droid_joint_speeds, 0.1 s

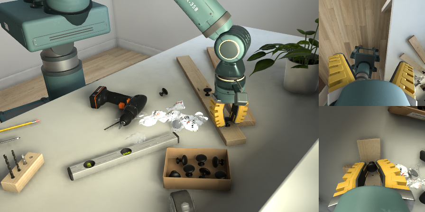R joints 92 55 24 68 -34 44 -127, 178 -770 738, 0 0 -100, -93 37 0, 21. L joints -33 40 -7 96 -16 55 38, 521 -38 1020, 0 0 -100, 0 -100 0, 87. Torso joints 96. Camera -344 -1232 1184, 49 71 -51, 81 -59 -5

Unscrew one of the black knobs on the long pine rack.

[0.11, 0.06, 0.24, -0.01, -0.27, 0.08, -1.24, 0.53, 0.00, 0.01, 0.00, -0.01, 0.00, 0.00, 0.00, 0.00, 0.000]
